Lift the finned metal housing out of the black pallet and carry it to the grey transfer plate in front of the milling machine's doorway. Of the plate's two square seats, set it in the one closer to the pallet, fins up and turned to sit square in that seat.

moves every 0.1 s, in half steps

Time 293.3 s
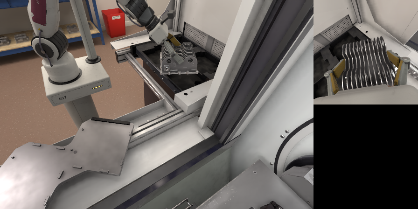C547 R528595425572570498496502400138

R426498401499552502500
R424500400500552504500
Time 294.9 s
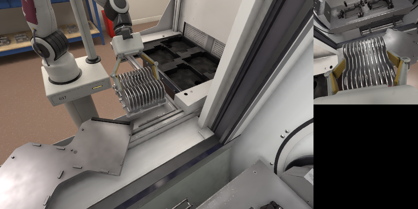C547 R484596365528575441410500457138

R420498399498552499500
R419498396498552499500
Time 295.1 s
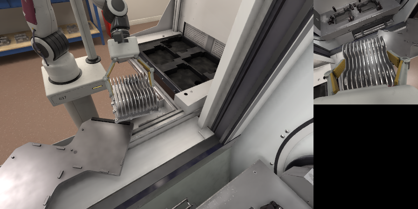C547 R478596357520575437405500469138

R418500393498552499500
R417506393498550499500
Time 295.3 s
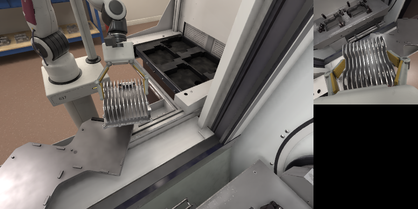C547 R472596349511575435402500483138

R418510393498546499500
R422514399498542499500
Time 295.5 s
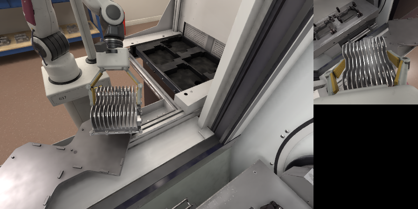C547 R466597341503575434400500496138

R431522410500534500500
R439528420500526500500
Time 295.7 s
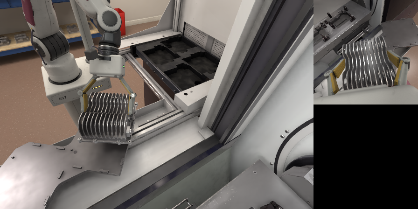C547 R460599333496575434400500506138

R451534434500518500500
R461538450
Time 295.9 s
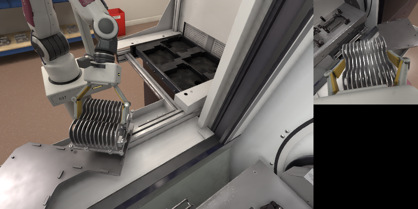C547 R456602328492575434401500512138

R473540466
R482538481
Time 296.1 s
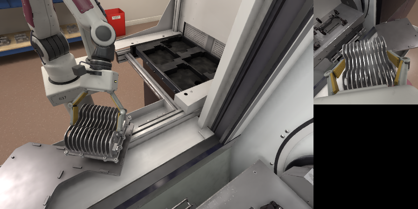C547 R453605324491575434401501514138

R491530490
hold
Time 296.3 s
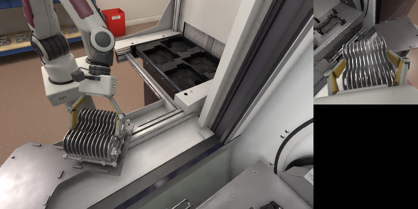C547 R452608323491575434401500514138

hold
hold
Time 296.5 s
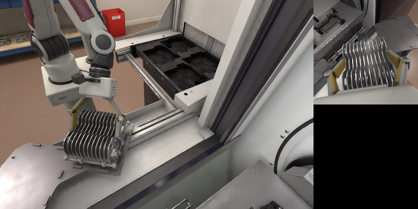C547 R452610323491575434401500514138

R501496503
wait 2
R501498503
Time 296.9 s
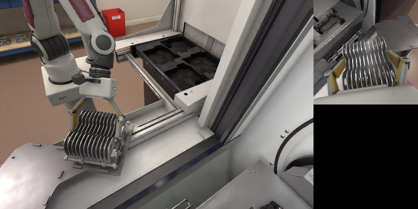C547 R452610323491575434401500514138

R498502504
R498508504
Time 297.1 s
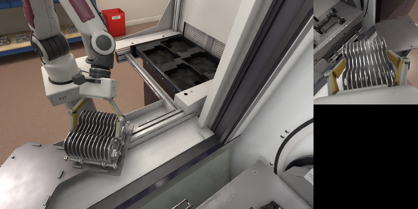C547 R452610323491575434401500514138

R498514504
R501518503
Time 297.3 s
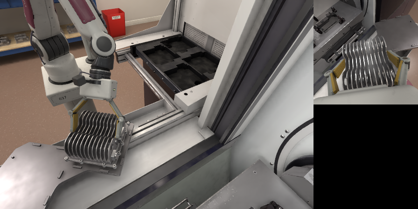C547 R452611323491575434401500514138

R501520503
R501518503
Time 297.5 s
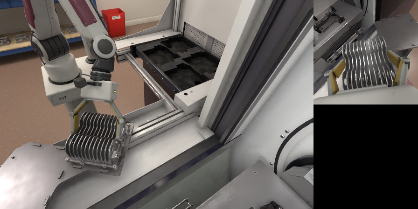C547 R452613323491575434401500514138

R499514502
R499508502
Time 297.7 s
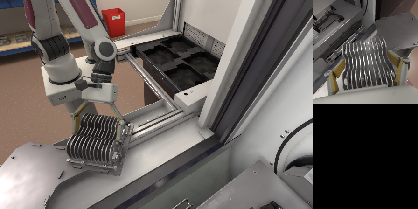C547 R452615323491575434401500514138

hold
hold
hold
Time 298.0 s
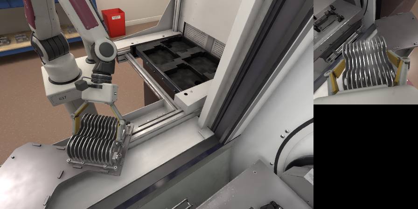C547 R452615323491575434401500514138

R499494502
hold
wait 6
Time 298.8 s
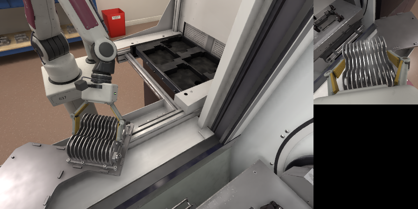C547 R452615323491575434401500514138

R501494503
R500500500500500500510
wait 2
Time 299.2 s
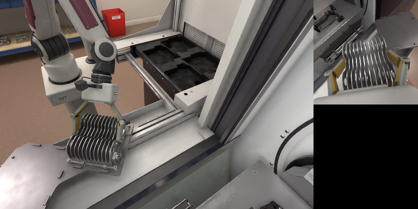C547 R452615323491575434401500514138

hold
hold
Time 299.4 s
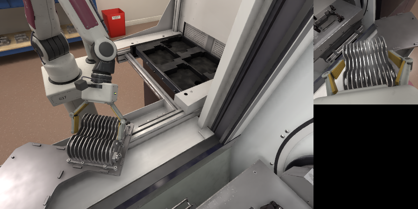C547 R452615323491575434401500514144

hold
R500498504
R501488513
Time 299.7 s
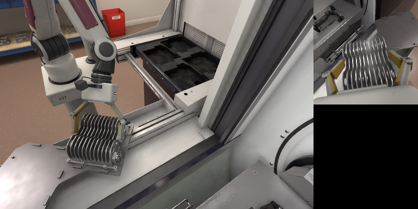C547 R452615323491575434401500514144

R503470528
R506442544
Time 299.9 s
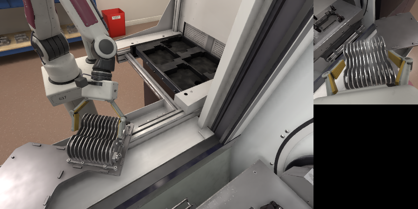C547 R452614324491575434401500514144

R510418561499498502500
R511400573502488501500
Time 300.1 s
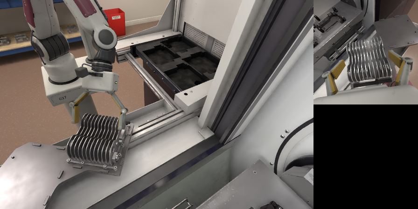C547 R453606330492574434401500513144

R512392580502480501500
R510396577502472501500
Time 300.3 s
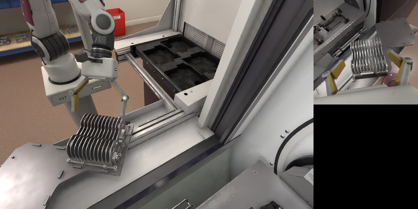C547 R454598336495575434400500508144

R509410568500472500500
R506440544500478500500
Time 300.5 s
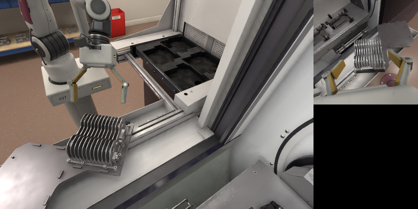C547 R455591341500575433400500500144

hold
hold
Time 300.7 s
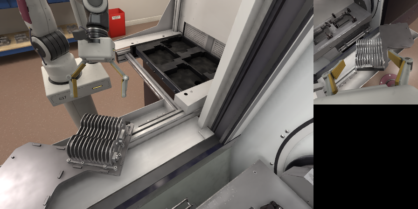C547 R455589343503575433400500497144

hold
hold
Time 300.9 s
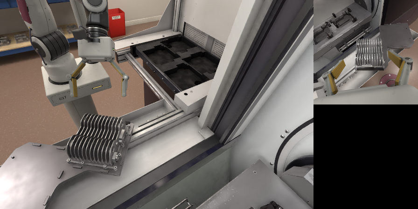C547 R455589343503575434400500496144

hold
hold
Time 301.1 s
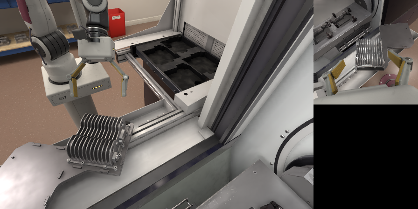C547 R455589343503575434400500496144

hold
hold
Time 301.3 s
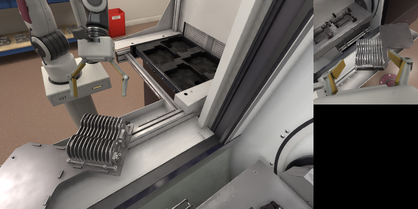C547 R455589343503575434400500496144

hold
hold
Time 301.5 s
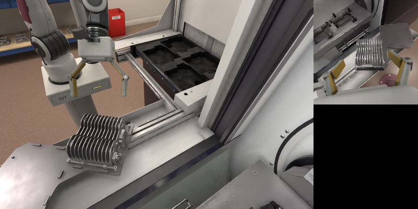C547 R455589343503575434400500496144

done
